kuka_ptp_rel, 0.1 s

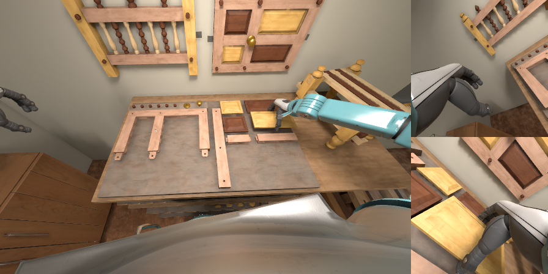R joints 53 73 -72 99 34 -40 61, 510 -432 72, 12 -2 -99, 98 -16 12, 96, tips 17 -25 117, 22 86 128, 3 86 126. L joints 107 90 -96 121 61 -58 45, 470 421 287, 21 2 -98, -97 -10 -21, 54, tips 15 -12 125, 21 -81 126, 4 -82 125. Torso joints 383. Base. Head -11 55. Camera 115 -15 569, 56 -11 -82, -20 -98 0

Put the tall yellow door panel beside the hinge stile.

R: PTP_REL {A1 1.89, A2 0.02, A3 -0.66, A4 4.57, A5 -1.03, A6 -4.41, A7 2.65}
R: GRIP(81.0)
L: PTP_REL {A1 0.09, A2 0.02, A3 0.09, A4 -0.01, A5 0.14, A6 -0.10, A7 -0.11}
L: GRIP(54.4)
